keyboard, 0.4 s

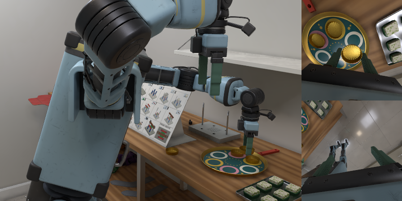R 141 161 771, 0 100 0, 8 0 -100, 110. L 392 509 1213, -1 100 0, -12 0 -99, 58. Base. Camera 603, 0 25 97, 100 -2 0

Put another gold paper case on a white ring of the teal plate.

L> d11 f38 s4 x1
